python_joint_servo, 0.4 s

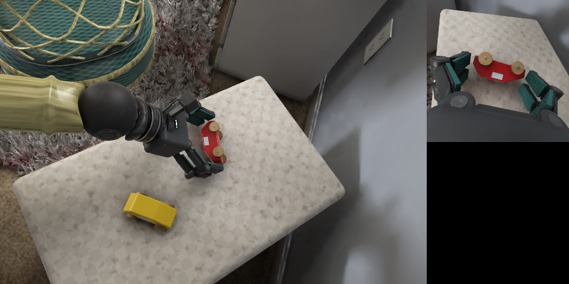R joints 67 32 84 100 66 26 0, 725 128 475, 24 72 -65, 95 -31 1, 104. Torso joints 380. Camera 919 -65 1054, -30 32 -90, 44 89 17
arm.servo_j([1.163, 0.561, 1.471, 1.743, 1.160, 0.462, 0.000])
arm.gripper.move(0.104)
torso.move(0.380)

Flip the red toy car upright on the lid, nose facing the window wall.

arm.servo_j([1.174, 0.556, 1.465, 1.746, 1.153, 0.480, 0.001])
arm.gripper.move(0.079)
